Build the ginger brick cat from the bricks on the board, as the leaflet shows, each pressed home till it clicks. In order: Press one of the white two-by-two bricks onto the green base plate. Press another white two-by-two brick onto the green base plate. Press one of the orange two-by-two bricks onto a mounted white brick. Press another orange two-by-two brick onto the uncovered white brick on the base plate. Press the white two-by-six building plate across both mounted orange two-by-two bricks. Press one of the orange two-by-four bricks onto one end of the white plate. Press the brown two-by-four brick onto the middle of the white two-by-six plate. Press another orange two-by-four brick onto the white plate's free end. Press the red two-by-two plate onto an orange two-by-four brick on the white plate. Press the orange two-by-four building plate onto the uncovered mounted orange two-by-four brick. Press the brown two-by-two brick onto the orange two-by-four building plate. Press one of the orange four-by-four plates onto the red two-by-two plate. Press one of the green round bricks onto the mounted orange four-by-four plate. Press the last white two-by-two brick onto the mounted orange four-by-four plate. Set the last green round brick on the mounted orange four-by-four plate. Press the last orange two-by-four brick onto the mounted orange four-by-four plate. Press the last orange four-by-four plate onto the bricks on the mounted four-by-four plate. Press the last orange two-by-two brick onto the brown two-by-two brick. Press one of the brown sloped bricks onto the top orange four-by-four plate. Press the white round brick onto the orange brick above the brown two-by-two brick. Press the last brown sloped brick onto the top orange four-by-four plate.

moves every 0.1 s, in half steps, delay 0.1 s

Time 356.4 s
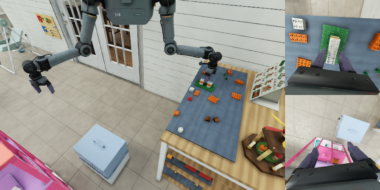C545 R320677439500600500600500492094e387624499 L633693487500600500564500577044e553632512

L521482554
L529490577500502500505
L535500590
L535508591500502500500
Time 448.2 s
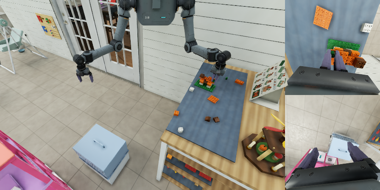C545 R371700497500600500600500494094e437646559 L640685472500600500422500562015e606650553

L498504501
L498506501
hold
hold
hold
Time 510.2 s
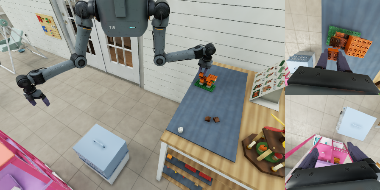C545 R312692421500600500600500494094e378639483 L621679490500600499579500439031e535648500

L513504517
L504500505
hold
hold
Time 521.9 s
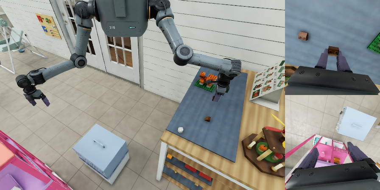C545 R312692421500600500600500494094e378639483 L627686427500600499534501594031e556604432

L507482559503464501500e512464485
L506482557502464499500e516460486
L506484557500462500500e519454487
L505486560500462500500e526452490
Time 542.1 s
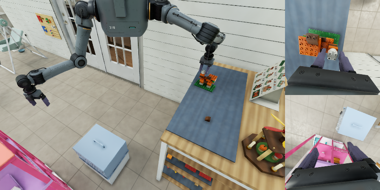C545 R311692421500600500600500494094e378639483 L623678493500600500422500562044e585577440

L500466496500502500500
L496472478500510500500
L492486456500520500500
L489496429500528500500
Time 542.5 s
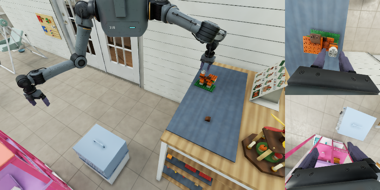C545 R312693421500600500600500494094e378639483 L623673491500600500424500565044e583575437

L487502411500532500505
L486506403500534500500
L485508401500536500500
L485510401500536500500
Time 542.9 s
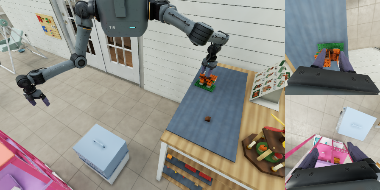C545 R311692421500600500600500494094e378639483 L620673471500600500444500583044e567574427

L485512401500534500500e445490473
L485514401500534500500e452494479
L485516401500534500500
L483518402500534500500
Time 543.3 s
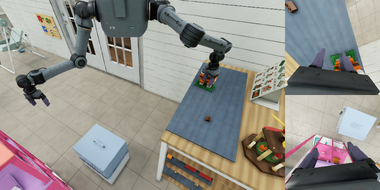C545 R312692421500600500600500494094e378639483 L617676449500600500468500595049e556573422

L485522401500536500500
L486524403500536500500
L484526404498534501500
L484528406498534501500
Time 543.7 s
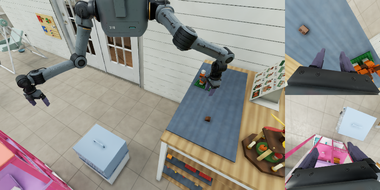C545 R311692421500600500600500494094e378639483 L613681427500600500494500600049e549576420

L487534407500534500500e492518503
L488540411499534498500e504522505
L489544417499534498500
L490546431500536500500
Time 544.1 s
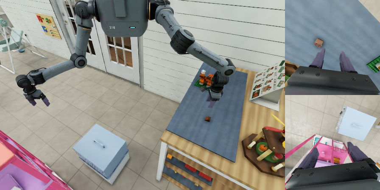C545 R311692421500600500600500494094e378639483 L610689407500600500520499598049e549582421

L491546446498534501500
L496536467498524501500
L498524484498516501500
L499514492
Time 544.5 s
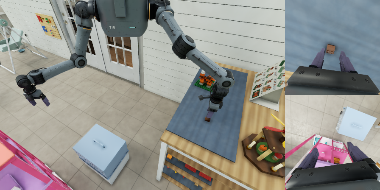C545 R311692421500600500600500494094e378639483 L608698397500600500541500591049e553589425

L500508496499504498500
hold
hold
hold
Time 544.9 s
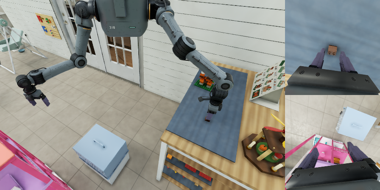C545 R311692421500600500600500494094e378639483 L608699396500600500544500590049e553589425

L497512499500504500500
L496524500501506502500
L498532501
L501532502
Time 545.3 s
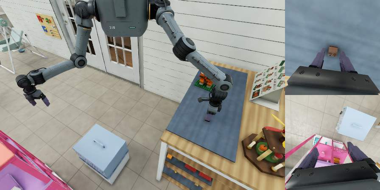C545 R311692421500600500600500494094e378639483 L608703396500600500546500589049e555593427

L500524500
L500514500
L500506500
L500502500
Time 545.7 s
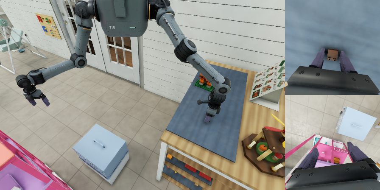C545 R311692421500600500600500494094e378639483 L608707396500600500546500589049e557595428

hold
L500500500500500500460
L500500500500500500460
L500500500500500500460
hold
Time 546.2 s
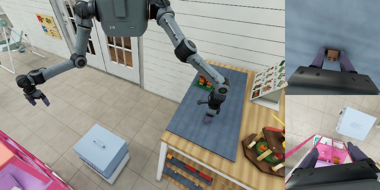C545 R311692421500600500600500494094e378639483 L608707396500600500546500589039e557595429

L500500500500500500461
hold
L501492504500496500500
L503474509500486500500
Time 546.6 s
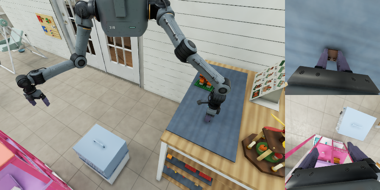C545 R311692421500600500600500494094e378639483 L608707396500600500545500589031e557595428

L509456524500476500500
L517444547500468500500e480450475
L523440568500466500500e484448478
L528440581500464500500e490452484
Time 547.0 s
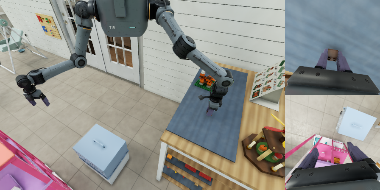C545 R311692421500600500600500494094e378639483 L611695406500600499525501597031e552585423

L530442587502464499500e503460490
L531444591503464501500e514464497
L532448593501466502500e524468502
L535452594500466500500e532474505
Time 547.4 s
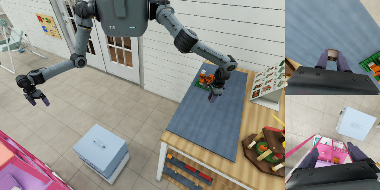C545 R311692421500600500600500494094e378638483 L618683426500600500497500600031e555577422

L533456595500464500500e535476508
L533460596502464499500e545476513
L534464598502464499500e547480517
L534466598501464502500
